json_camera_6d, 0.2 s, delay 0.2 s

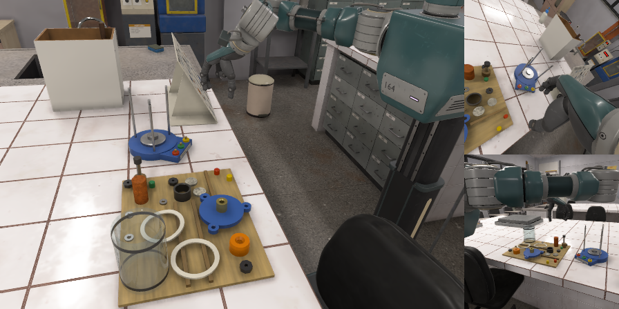R -38 -181 916, -4 83 55, -78 -37 50, 70, tips 15 4 124, 24 89 125, 6 90 125, -10 40 66, -21 39 59. Base. Camera 644, 4 -83 -55
{"arm": {"position": [-0.038, -0.181, 0.916], "rotation": [-0.625, 0.409, -0.664, -0.779, -0.373, 0.504], "gripper": 0.070, "thumb": [0.015, 0.004, 0.124], "index": [0.024, 0.089, 0.125], "middle": [0.006, 0.090, 0.125], "ring": [-0.010, 0.040, 0.066], "little": [-0.021, 0.039, 0.059]}, "base": [0.000, 0.000, 0.000]}

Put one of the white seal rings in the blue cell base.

{"arm": {"position": [-0.038, -0.180, 0.915], "rotation": [-0.625, 0.411, -0.664, -0.780, -0.374, 0.502], "gripper": 0.070, "thumb": [0.015, 0.004, 0.124], "index": [0.024, 0.089, 0.125], "middle": [0.006, 0.089, 0.125], "ring": [-0.010, 0.041, 0.066], "little": [-0.021, 0.039, 0.059]}, "base": [0.050, -0.060, 0.123]}
